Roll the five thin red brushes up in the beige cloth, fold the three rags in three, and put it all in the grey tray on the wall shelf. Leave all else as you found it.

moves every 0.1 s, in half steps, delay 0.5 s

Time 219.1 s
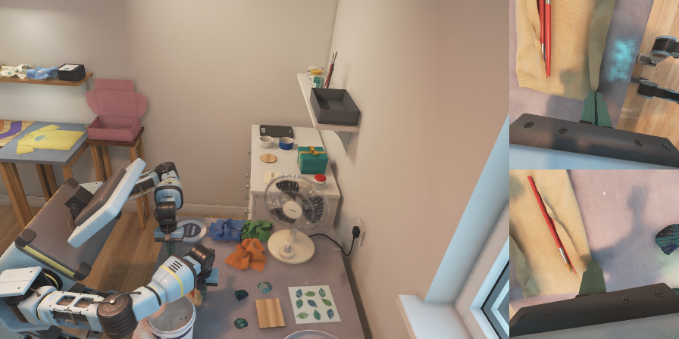C530 R468772485500599514600500497000e416723420 L430772529507599486400507503002e411725611

R499494539494500501500
R496498542494500501500
R493500546494500501500
R491502545494500501500
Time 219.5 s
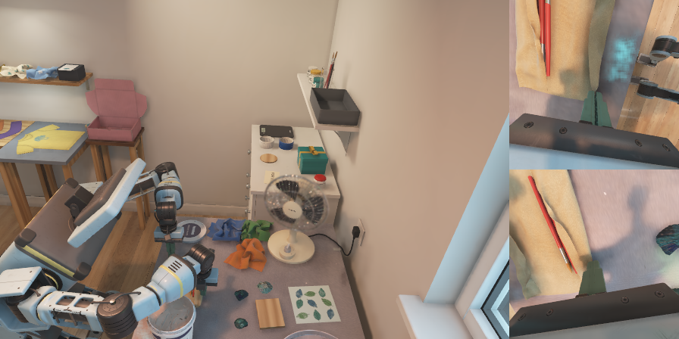C530 R468772487501599513600500497000e417723422 L430772529507599486400507503002e411725611

R488502540494500499500
R485502529494500499500
R481502518494500501500
R479502511496500501500
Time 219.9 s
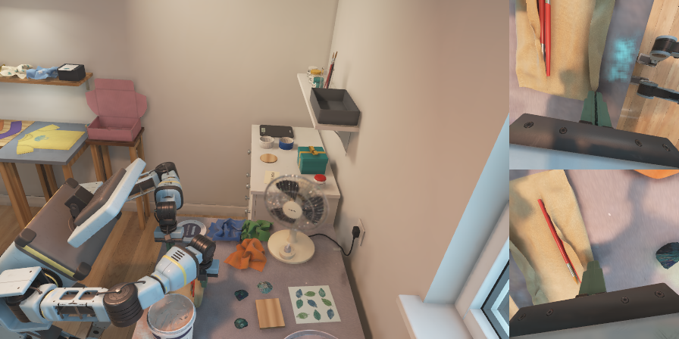C530 R467771495500600509600500497000e418722432 L430772529507599486400507503002e411725611

R478502505496500499500
R480500499496500499500
R484500498496500501500
R487500495
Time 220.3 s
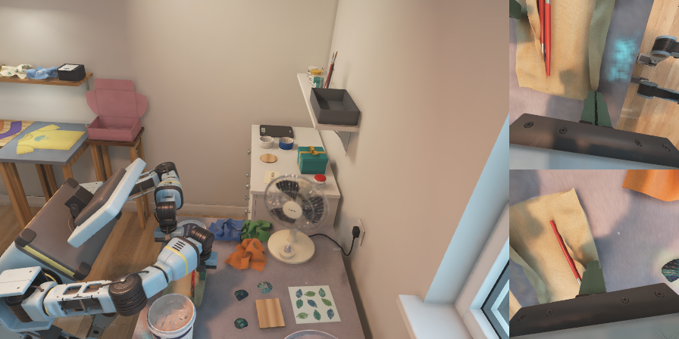C530 R464772503500600504600500497000e419721438 L430772529507599486400507503002e411725611

R490500491
R495500486
R498500483
R499500479
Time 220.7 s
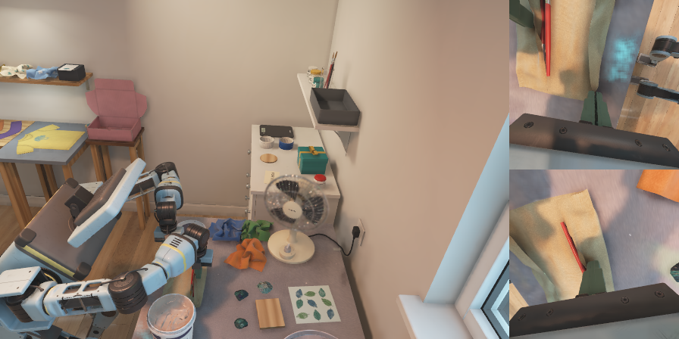C530 R460772503500600501600500497000e418720438 L430772529507599486400507503002e411725611

R502500474
R503502472
R503502470
R503502470
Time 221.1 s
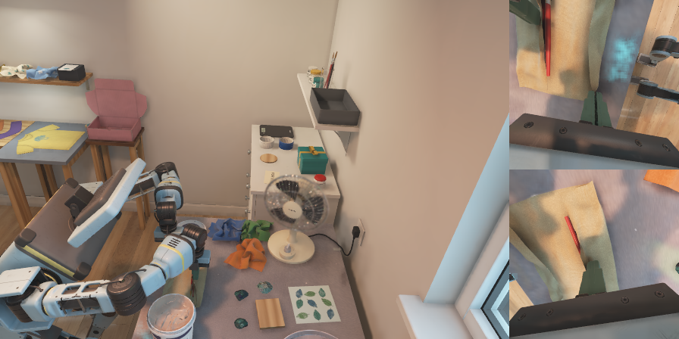C530 R458772501500600500600500497000e418719435 L430772529507599486400507503002e411725611

R503500470
R503500480
hold
hold
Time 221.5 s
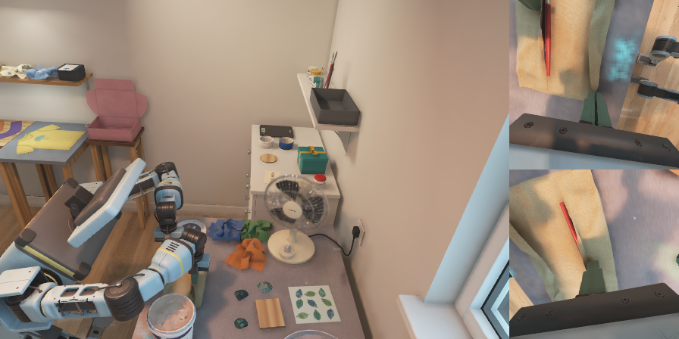C530 R458772496500600500600500497000e417720430 L430772529507599486400507503002e411725612

hold
R499502489
R499502479
R501502471e494492476
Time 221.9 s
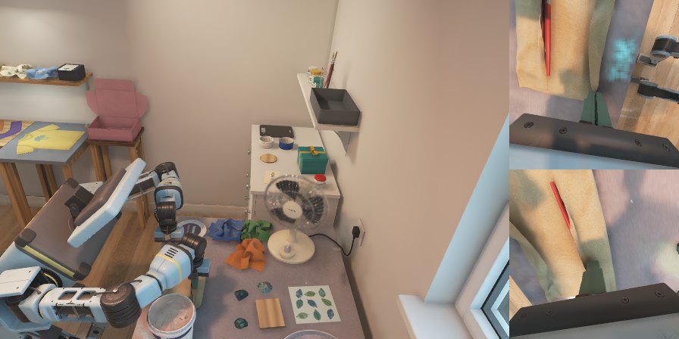C530 R459772491500600500600500497000e417720426 L430772529507599486400507503002e411725611

R501502471e493494480
R498502473
R498502475
R498504473498500500500
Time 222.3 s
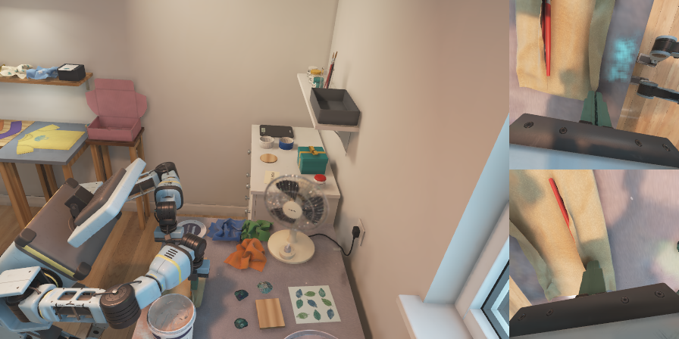C530 R459772489500600500600500497000e416720424 L430772529507599486400507503002e411725611

R498502473496500501500
R496502476496500501500
R493502480496500501500
R489502485
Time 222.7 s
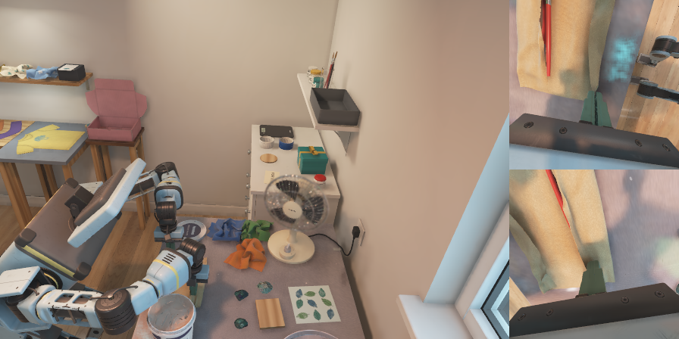C530 R459773483500600500600500497000e415719419 L430772529507599486400507503002e411725611

R484502490498500500500
R483498496
R482494500
R481488503502500500500
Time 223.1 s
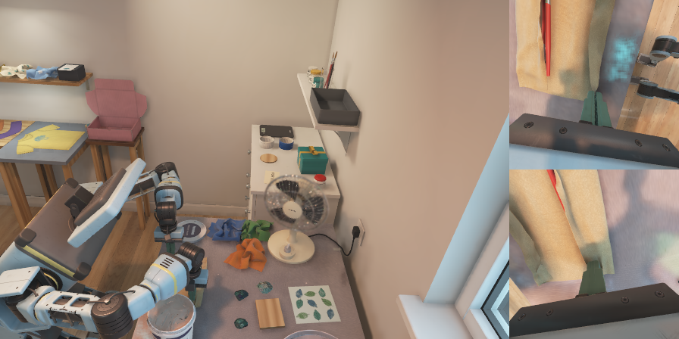C530 R458774478500600497600500497000e414719416 L430772529507599486400507503002e411725611

R480484507504500501500
R481480510504500501500
R484478508504500499500
R488486505
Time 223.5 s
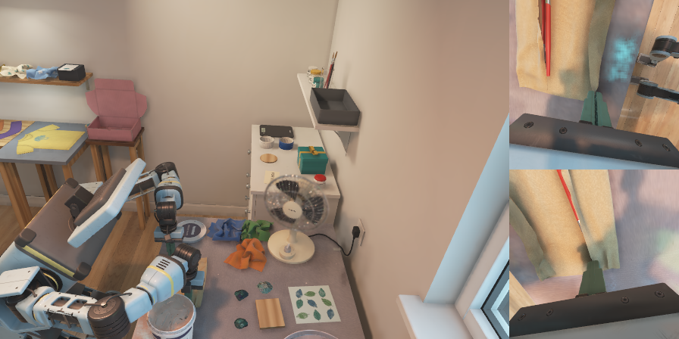C530 R454773476500600496600500497000e413719413 L430772529507599486400507503002e411725611

hold
R500500502
hold
R498498501502500500534
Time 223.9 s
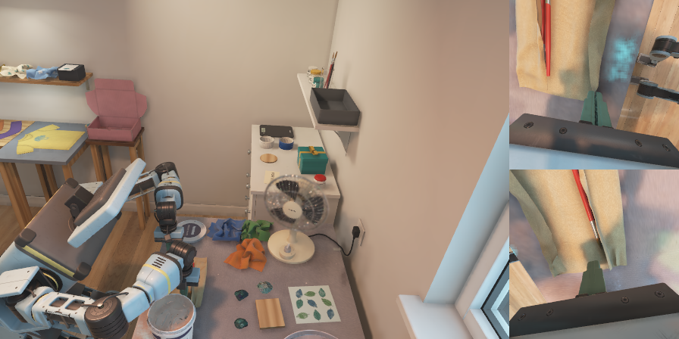C530 R450769478500600499600500497000e412717412 L430772529507599486400507503002e411725611

R478496507507500498500
R458492512510500494500
R447486514512500495500e481488469
R445486515512500495500
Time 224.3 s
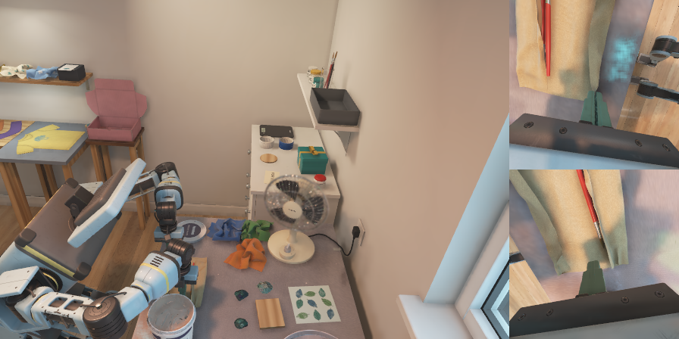C530 R450769478500600500600500497000e411717411 L430772529507599486400507503002e411725611

R447488516512500495500
R451490517512500495500
R469492511509500496500
hold
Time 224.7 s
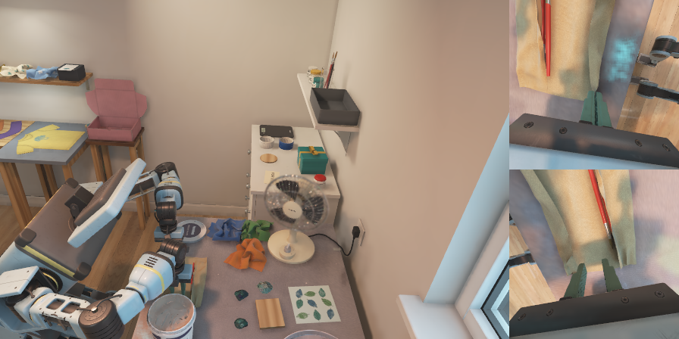C530 R442767480503600506600497497034e409716407 L430772529507599485400507503002e411725611

R500500500
hold
R500502502500500502528
R497512505499500504500
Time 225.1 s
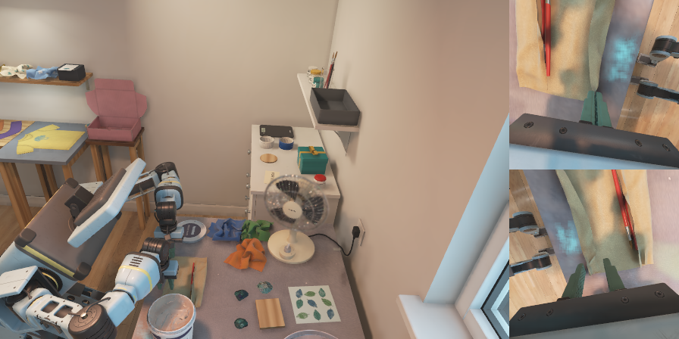C530 R432765483508599514600493497034e406715402 L430772529507599485400507503002e411725612

R493524511500500508500
R490530514500500508500
R490528514500500508500
R494524509
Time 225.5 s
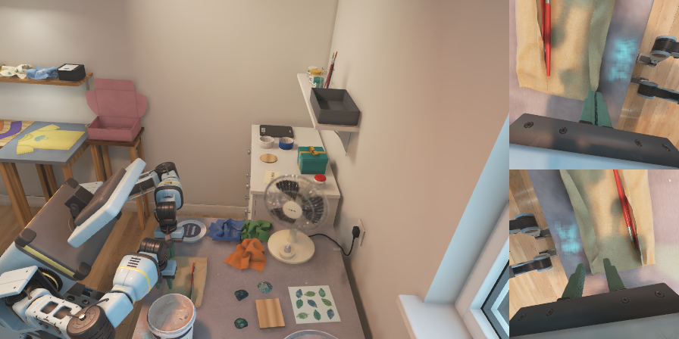C530 R432765483507599514600493497041e406715402 L430772529507599486400507503002e411725611

R497520503
R498518500
R498516500e500502500
R498510500e499498498
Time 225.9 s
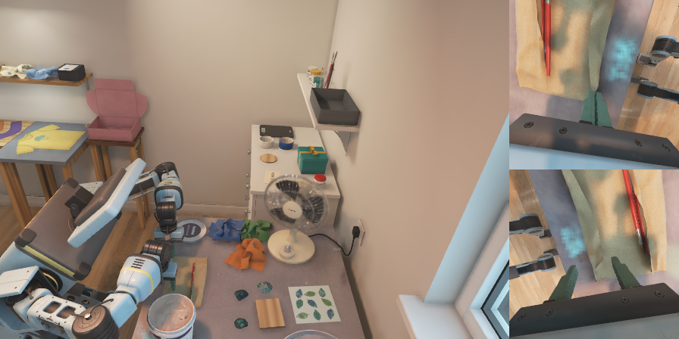C530 R430770486501599514600499497062e408718404 L430772529507599486400507503002e411725611

hold
R500500500
hold
hold
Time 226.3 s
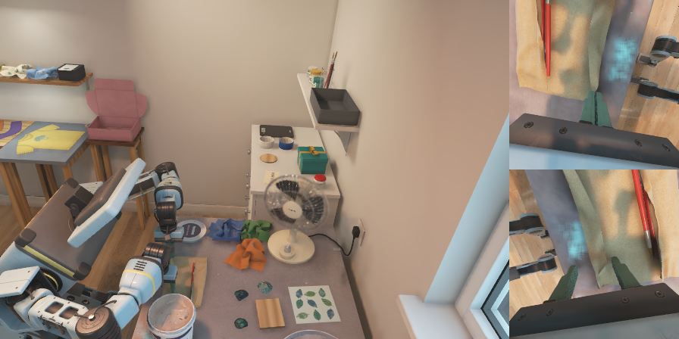C530 R430774486501599514600500497062e409719404 L430772529507599486400507503002e411725611

hold
R500500500500500500496
hold
R500500500500500500496
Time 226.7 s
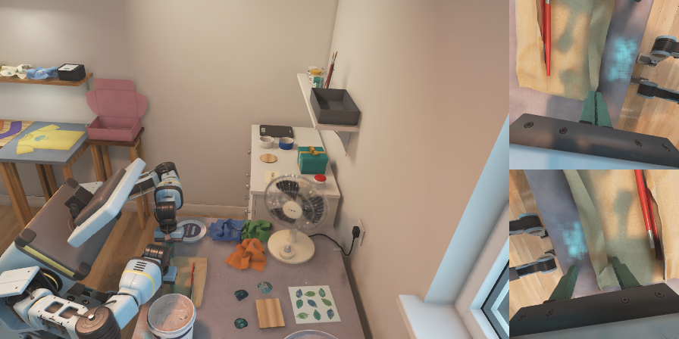C530 R430775486501599514600500497062e409719404 L430772529507599486400507503002e411725611

hold
R500500500500500500496
hold
R500500500500500500496
hold
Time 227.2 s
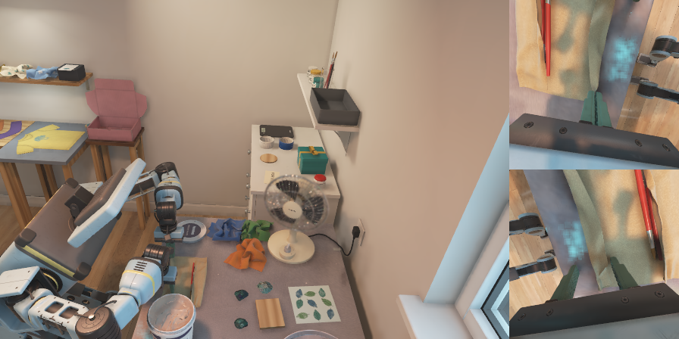C530 R430775486501599514600500497054e409719404 L430772529507599486400507503002e411725611

R500500500500500500496
hold
R500500500500500500496
hold
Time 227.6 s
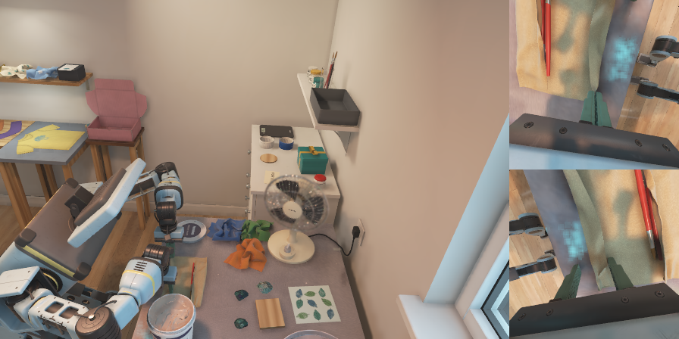C530 R430775486501599514600500497046e409719404 L430772529507599486400507503002e411725611

R500500500500500500496
hold
R500500500500500500496
hold
